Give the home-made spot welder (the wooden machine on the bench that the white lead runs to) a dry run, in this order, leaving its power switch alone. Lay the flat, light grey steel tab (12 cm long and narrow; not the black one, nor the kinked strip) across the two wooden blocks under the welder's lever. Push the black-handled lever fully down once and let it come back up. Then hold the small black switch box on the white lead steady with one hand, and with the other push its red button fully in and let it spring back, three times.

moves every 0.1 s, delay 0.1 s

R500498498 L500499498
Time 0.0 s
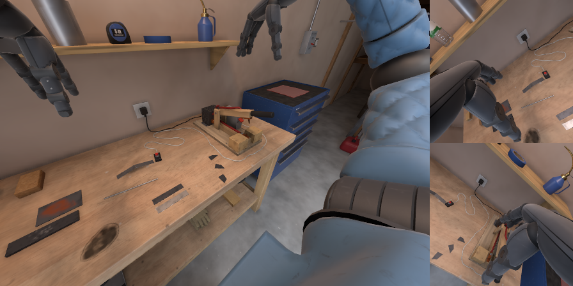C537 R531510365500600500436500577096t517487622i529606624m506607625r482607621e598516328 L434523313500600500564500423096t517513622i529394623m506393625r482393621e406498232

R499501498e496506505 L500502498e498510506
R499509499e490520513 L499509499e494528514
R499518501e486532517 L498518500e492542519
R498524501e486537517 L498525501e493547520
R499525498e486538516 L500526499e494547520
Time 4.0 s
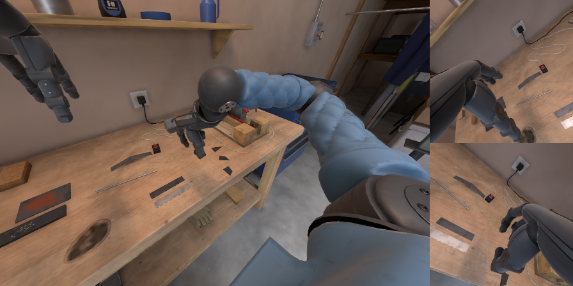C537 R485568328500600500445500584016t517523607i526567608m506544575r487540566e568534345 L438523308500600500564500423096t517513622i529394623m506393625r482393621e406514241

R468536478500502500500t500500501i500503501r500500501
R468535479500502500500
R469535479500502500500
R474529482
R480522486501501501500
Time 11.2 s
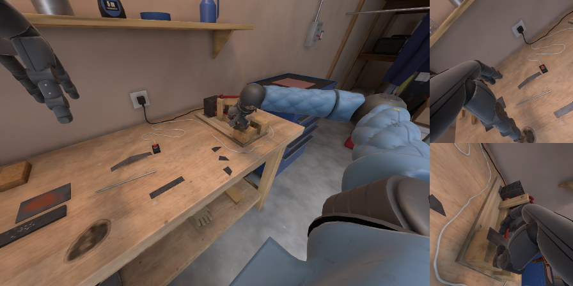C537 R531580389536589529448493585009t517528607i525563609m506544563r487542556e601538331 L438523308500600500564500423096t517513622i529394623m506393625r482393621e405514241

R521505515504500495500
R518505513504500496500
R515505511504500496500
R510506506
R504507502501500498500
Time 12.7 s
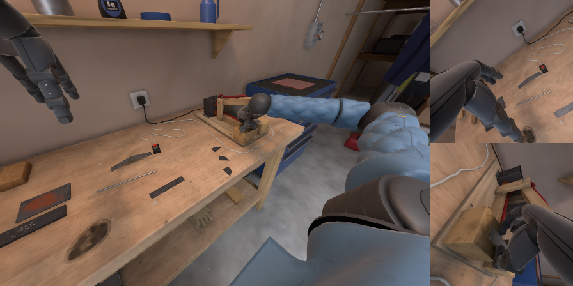C537 R542585398543583535448491585011t517526608i525562608m506544563r487542556e605542327 L438523308500600500564500423096t517513622i529394623m506393625r482393621e405514241

Rt500494500i501509501m500499504r500499504
R499497497t501494500i501509502m500500506r500499505
R492490492499500500500i501508502m500500506r500500506
R484479486498500502500t501500500i501506501m500500506r500499506
R476469480496500505500t500502500i500500499m500500506r500499505
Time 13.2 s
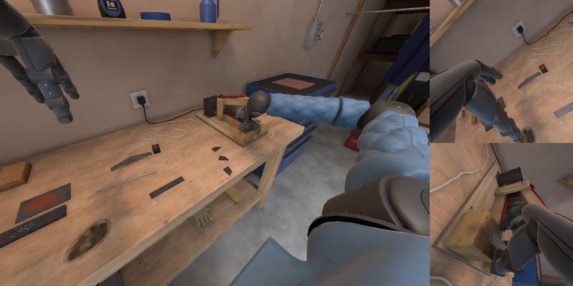C537 R539583396542584534448492585023t517519608i526574609m506544569r487541562e605541328 L438523308500600500564500423096t517513622i529394623m506393625r482393621e405514241

R473465476494500508500i500497500e488485508 Le501501501
R476469479494501508500
R483477485495500506500i500498500r500500501
R491489492497500503500
hold
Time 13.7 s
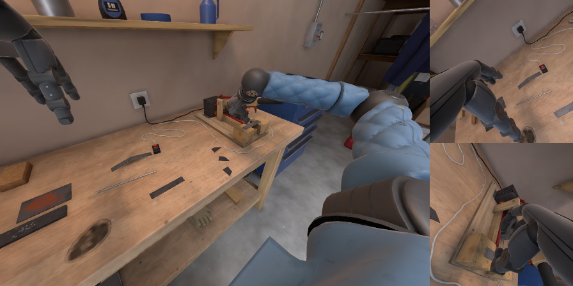C537 R527569387532591526449493586020t517521608i526571609m506544574r487540566e600536331 L438524308500600500564500423096t517513622i529394623m506393625r482393621e405515242

R500498498
hold
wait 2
R504487497500505502500t500494500i501506500
R508476495499511503500t500488507i501512507
R511467493499516504500t500485513i501516514
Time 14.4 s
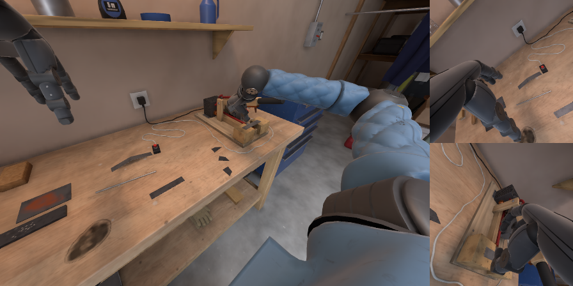C537 R528567386532592525452493587021t517520608i526572609m506544574r487540567e600535331 L438524308500600500564500423096t517513622i529394623m506393625r482393621e405515242

R513463492499518504500t500484514i501516514
R514462492499518504500t499482509i501516508
R514463492499519504500t500487504i501511503e491483502
R514467494499519504500
R515472496499519504500t500497499i500502500
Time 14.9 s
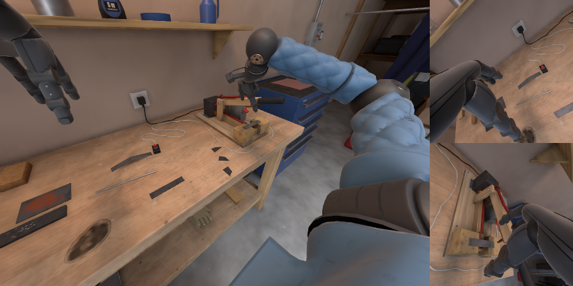C537 R535549382530595512483493598060t516495624i528599625m506544574r487540567e597529332 L438523308500600500564500423096t517513622i529394623m506393625r482393621e405514242

R515481499498518504500
R516490502499518504500t500499500
R518501506499519504500
R519508509499519504500e501499499
R519513511499518504500e502498498
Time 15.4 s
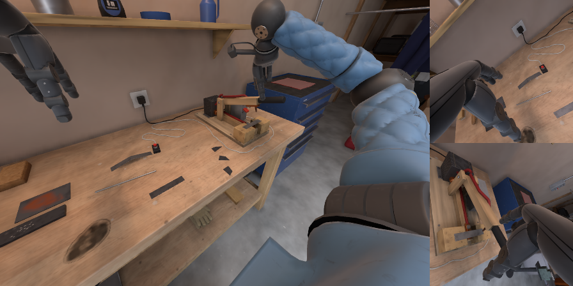C537 R544541383524597500519496598064t517492623i529601625m506544574r487540567e595525332 L438523308500600500564500423096t517513622i529394623m506393625r482393621e406514242

R518513511499517504500e502501499
R515511509499514503500e500500500
R511508506500510502500
R505503502501506501500
hold
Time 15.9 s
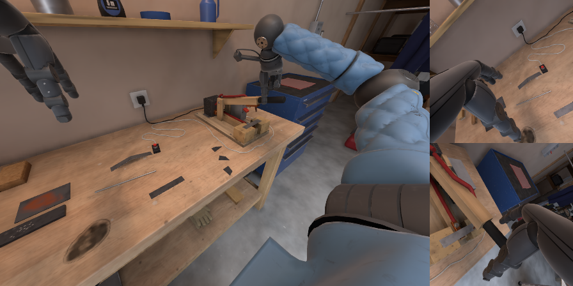C537 R552547388516598492546500589064t517492623i529601625m506544574r487540567e597525331 L438523308500600500564500423096t517513622i529394623m506393625r482393621e405514241

R500498498500500500500
hold
R500500498
R501507496
R503516494
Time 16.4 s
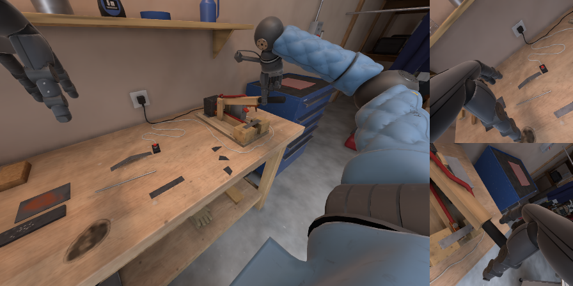C537 R553549389515598492548500588064t517492623i529601625m506544574r487540567e597526331 L438523308500600500564500423096t517513622i529394623m506393625r482393621e405514241

R505522493
R505526493
R505528492m500500501
R504529493
R503527494
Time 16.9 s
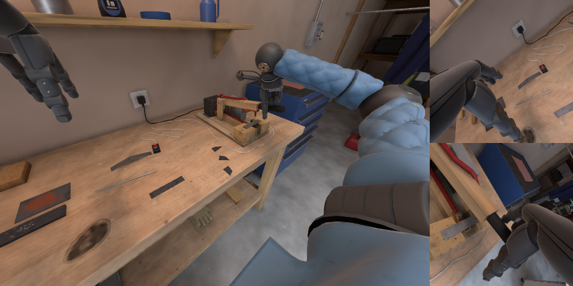C537 R555563386516598492548500588064t517492623i529601625m506544574r487540567e602533329 L438523308500600500564500423096t517513622i529394623m506393625r482393621e405514242

R503524495
R502519496
R501513497
R501509498
R500507498
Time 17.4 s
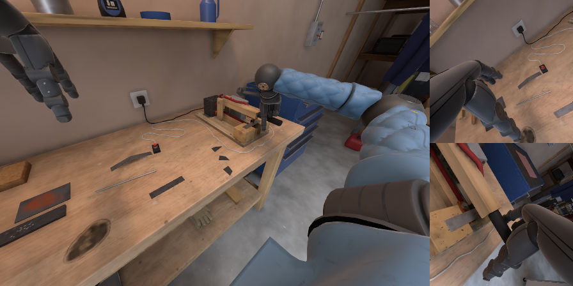C537 R557574384516598492548500588064t517492623i529601625m506544575r487540567e605537327 L438523308500600500564500423096t517513622i529394623m506393625r482393621e405514242

hold
R500503498m500500502
hold
hold
R499489499
R498476501
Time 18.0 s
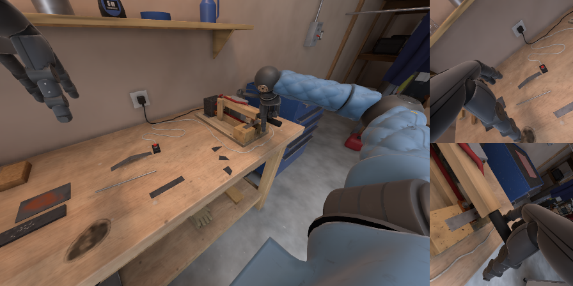C537 R557574385516598492548500588064t517492623i529601625m506544574r487540567e605538327 L438523308500600500564500423096t517513622i529394623m506393625r482393621e406514242

R497465503
R495461503e490482505
R494459505
R492459506
R485462505500498501500
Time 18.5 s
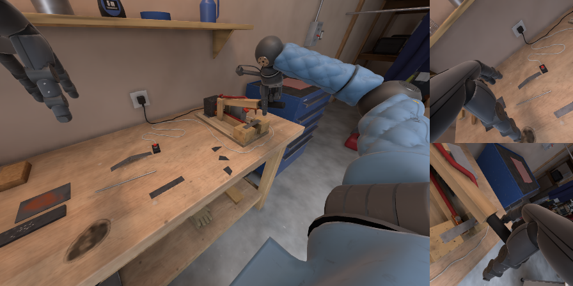C537 R554556387515598491548500588064t517492623i529601625m506544576r487540567e601531330 L438523308500600500564500423096t517513622i529394623m506393625r482393621e405514242

R476465503500496501500
R463475499501494502500m500500499
R452487495501491503500
R448496492500490503500e474486509
R448501492500489504500e474487508
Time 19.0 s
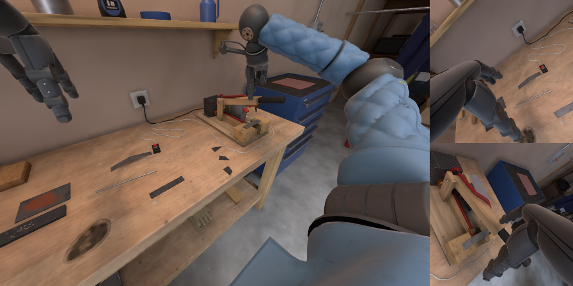C537 R535543388513599493538501593064t517492623i529601625m506544575r487540567e589521334 L438523308500600500564500423096t517513622i529394623m506393625r482393621e405514241

R448504492500489504500e474491508
R449509492500489504500e475495508 L500500499501501500500
R450514492500488505500e476498508 L496509502503505498500e489505492
R451517492501488505500 L492519505505510497500e478511484
R452520492501488505500e486502504 L489527507507513496500e474520482
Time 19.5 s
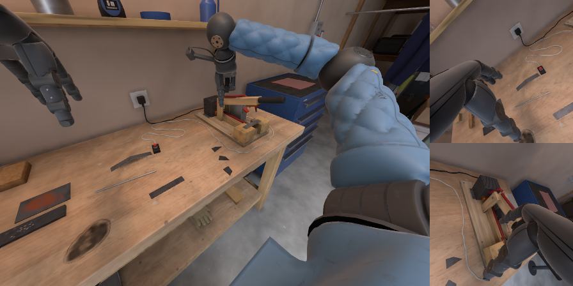C537 R507549384507600495517504599064t517492623i529601625m506544575r487540567e575516338 L437526309501600503560501420096t517513622i529394623m506393625r482393621e403515240

R453522493500488505500e476506508 L488531510508515495500e473531484
R454522493500488504500e473509509 L488532511508516494500e475537484
R454523493500488504500e473508508 L488532511508517494500e477541483
R454523493500488505500e473508506 L488533510509517495500
R454523493501488505500 L488533510509516495500
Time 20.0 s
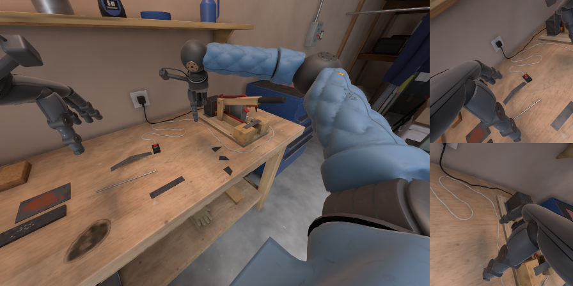C537 R481562380500600495493505600064t517492623i529601625m506544575r487540567e562519342 L431544316513598515533510406096t517513622i529394623m506393625r482393621e390531231

R454523493501488505500 L488532511508516495500
R454523493500488505500 L488533511508516494500
R454523494500488504500 L488533512509516494500
R454522494501488504500e468513500 L488533512509516495500
R454522494501488505500e466514499 L488532512508516495500
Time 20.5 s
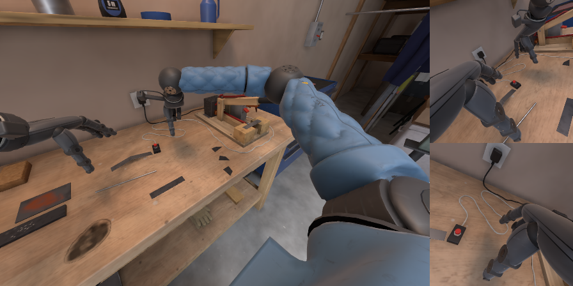C537 R455576377494600494470503595064t517492623i529601625m506544575r487540567e547525344 L425562323529593524505523403096t517513622i529394623m506393625r482393621e385553222

R457521494501489505500e467517498 L488531511508516495500
R508495499500502499500e503499500 L501500498500501500500
hold
hold
hold
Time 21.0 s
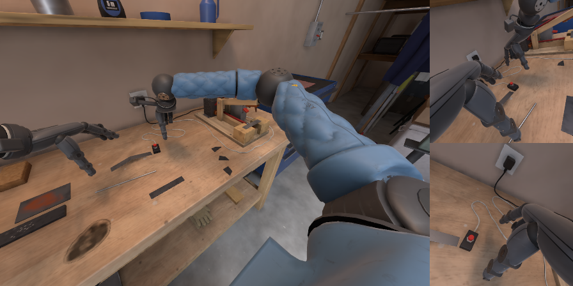C537 R449579376492599494465503594064t517492623i529601625m506544575r487540567e540527344 L423565325532591525499527404096t517513622i529394623m506393625r482393621e385558221

hold
L499499498
Le499496500
Le498492499
Le498491498
hold
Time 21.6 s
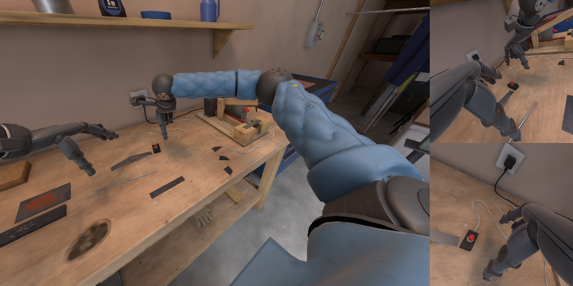C537 R449579376492600494465503594064t517492623i529601625m506544575r487540567e541527344 L423565325532591525499526404096t517513622i529394623m506393625r482393621e385556220

hold
hold
hold
hold
Le498489499
Le495478495
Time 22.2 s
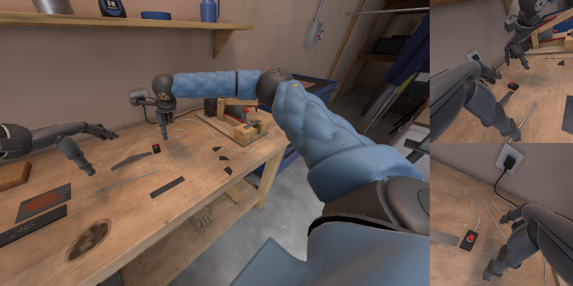C537 R449579376492600494465503594064t517492623i529601625m506544575r487540567e541527344 L423565325532591525499527404096t517513622i529394623m506393625r482393621e384555220

Le495473495
L501498499e497474496
Le499474497
Le500474497
Le501474498
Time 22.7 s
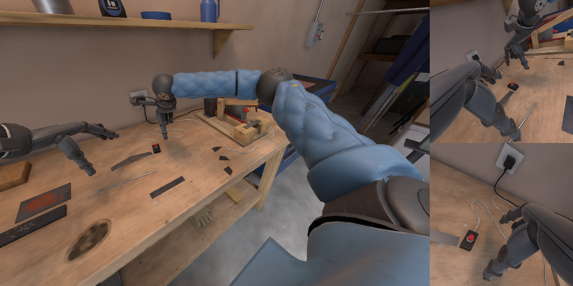C537 R449579376492600494465503594064t517492623i529601625m506544575r487540567e541527344 L424565325532591525499527404096t517513622i529394623m506393625r482393621e382541217

Le502475498
Le504476501
Le505475500
Le506476501
Le505481502
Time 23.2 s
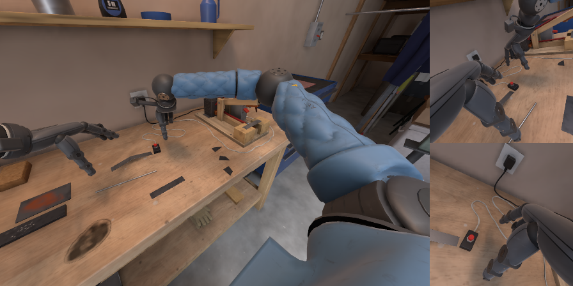C537 R449579376492600494465503594064t517492623i529601625m506544575r487540567e541527344 L423565325532591525499527404096t517513622i529394623m506393625r482393621e383526215

hold
hold
hold
R486507497500496502500 L498506501502503499500
R472515495501492503500 L496513504503506498500
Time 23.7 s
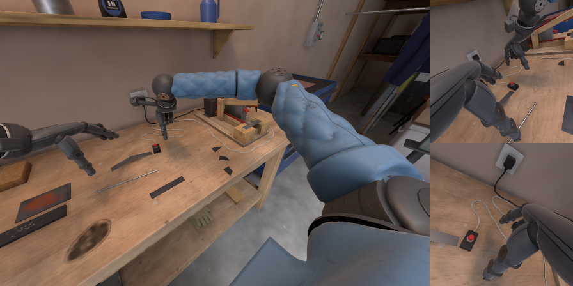C537 R449579376492600494465503594064t517492623i529601625m506544575r487540567e541527344 L423565325532591525499527404096t517513622i529394623m506393625r482393621e385521215

R468518495501492503500 L494520506504509497500
R473513496501493503500 L494520506505510497500
R486506497 L496517504504508497500
R497500498 L498511503503505498500
R501498499500500501500 L500505501
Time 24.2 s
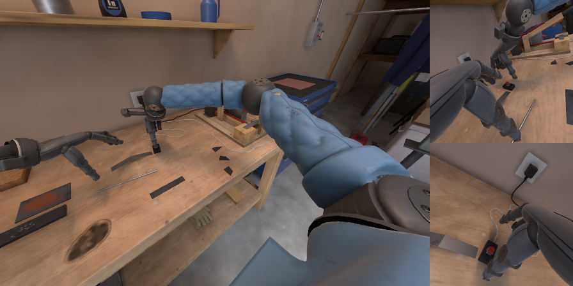C537 R436586374488599494454500589064t517492623i529601625m506544575r487540567e532533343 L421575328540588526486534407096t517513622i529394623m506393625r482393621e383539217

L501500500501501500500
R501499499 L500499499
hold
hold
hold
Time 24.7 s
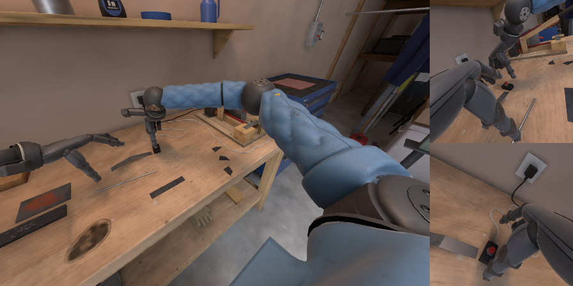C537 R436586374488599494454500589064t517492623i529601625m506544575r487540567e532533343 L420576329542587526484535408096t517513622i529394623m506393625r482393621e383543218

L502497498
R502498500
L502497498
L501498499
hold
L501499499
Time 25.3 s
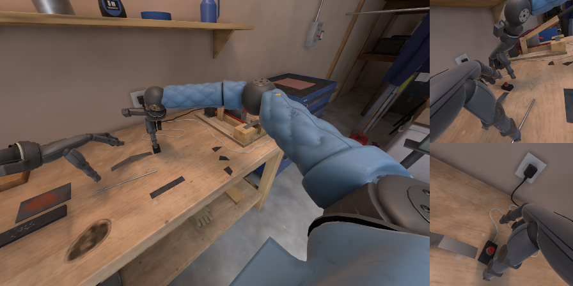C537 R436586375488599494454500589064t517492623i529601625m506544575r487540567e532533343 L421576328542587526484535408096t517513622i529394623m506393625r482393621e382542218

hold
Rt500499500i500501500m500500508
Rt500497499i500503499m500510529
Rt500496499i500504499m500539546
Rt500496499i500504499m500560539
Rm500545520
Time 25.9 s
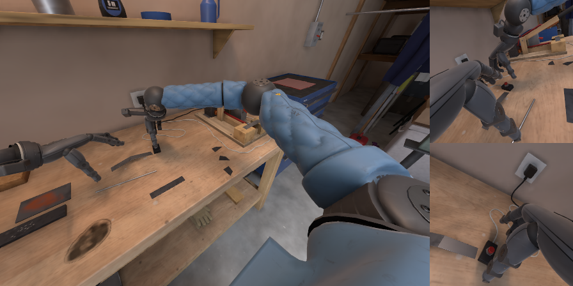C537 R436586375488599494454500589078t517489622i529603625m506565616r487540567e532533343 L421576328542587526484535408096t517513622i529394623m506393625r482393621e383542218

Rm500526502
Rm500512499
hold
Rm500504500 Lt502499500i500499499
Lt527482503i501490496m500494499r500498500
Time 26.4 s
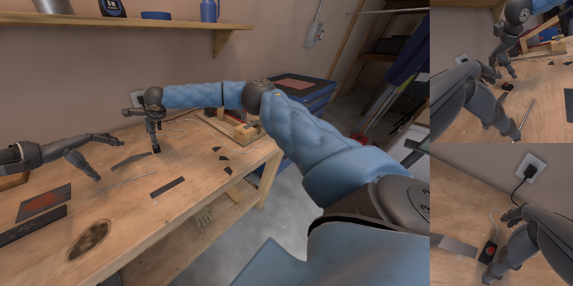C537 R436586375488599494454500589096t517487622i529606623m506607625r487540567e532533343 L421576328542587526484535408096t517513622i529394623m506393625r482393621e383542218

Lt554453493i502481490m500481496r499489496
Lt557425474i504469478m500471490r498476488
Lt526411456i503473478m500465481r497474484
Lt492428459m500477485r498477482
Lt479458476m500488490r499487488
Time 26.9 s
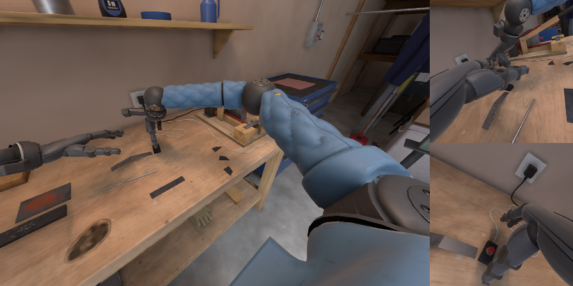C537 R436586375488599494454500589096t516487622i529606623m506607625r487540567e532533343 L421576328542587526484535408051t582426591i533361601m506357611r479367608e383542218

Lt484484492i500499499m500496496r499493493
Lt494500503i499506506m500515510r500502502
Lt492509512i498513512m500569519r504537521
Lt485516516i497523518m500603486r508588508
Lt477517513i498520514m500585449r508597464
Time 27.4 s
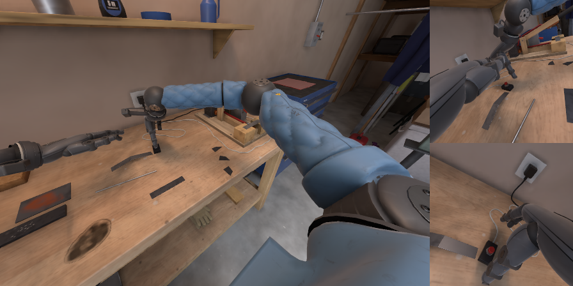C537 R436586375488599494454500589096t516487622i529606623m506607625r487540567e532533343 L421576328542587526484535408008t559406584i532367607m506396625r481380615e383542218

Lt481513507i498514509m500541447r505564443
Lt488506500i499509505r501519456
Lt495505502i499507503m500501493r500501485
Lm500500494r500500494
R502500499t500505502i499491502m500496500 Lt499502502m500499495r500499495
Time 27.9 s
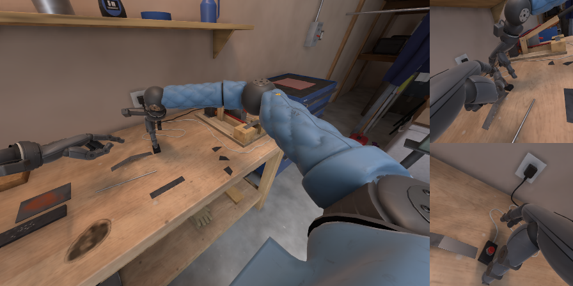C537 R436586375488599494454500589096t516487622i529606623m506607625r487540567e532533343 L421576328542587526484535408000t536421593i530389620m506460569r487464564e383542218

R502504499t500510502i499486502m500490500
R503508499t500511502i499485501m500488500
R503509499t500511501i499490500m500488500
R503509499500501500500t500511500i499492500m500488500
R502509499t500509500i500497500m500494500e497502499
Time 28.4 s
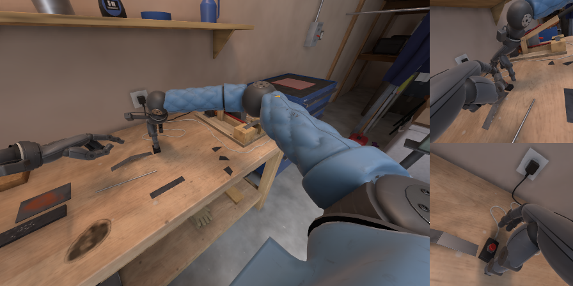C537 R437590375488599494454500589074t517500624i527589625m506593625r487540567e533534343 L421576328542587526484535408000t536423595i530390620m506460565r487463559e383542218

R501509499t500502500i500497500m500495500
R501508499t500503500m500497500
R501509499m500497500
R501508499
R501508498t500499500i500501500m500499500
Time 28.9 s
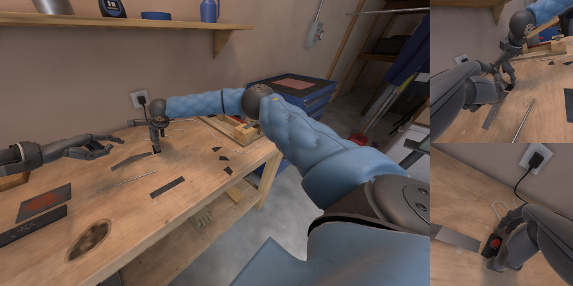C537 R437596375488599494455500589061t517508624i527585625m506585625r487540567e532536344 L421576328542587526484535408000t536423595i530390620m506460565r487463559e383543218

R501507498t500505500i500497500m500496500r500500499
R501505499t500501500i500499500m500499500r500499500
R501503500t500505500i500498500m500497500r500500499
R500502499t500499500i500501500m500502500r500500501
hold
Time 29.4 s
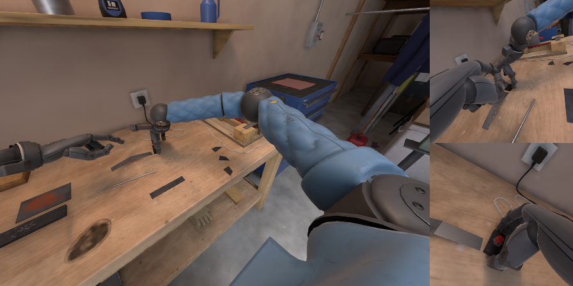C537 R437600375488599494455500589056t517511624i527584625m506582625r487540566e532539344 L421576328542587526484535408000t536423595i530390620m506460565r487463559e383543218

hold
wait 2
R501499499t500503500i500497500m500495500
R501500499
Ri500497500m500495500
Rt500503500i500496500m500495500
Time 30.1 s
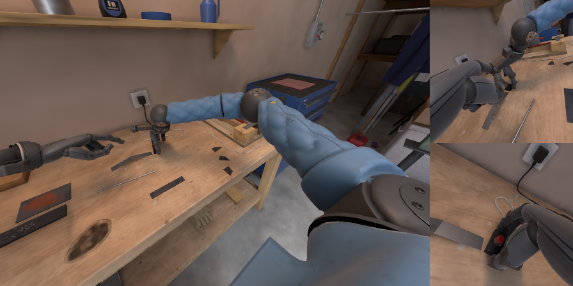C537 R437600375488599494455500589053t517512624i527582625m506580625r487540567e532539344 L421576328542587526484535408000t536423595i530390620m506460565r487463559e383543218

Ri500495500m500495500
Rt500503500m500495500
Rt500499500i499494500m500500499
Ri499494499
Ri499493500m500501500
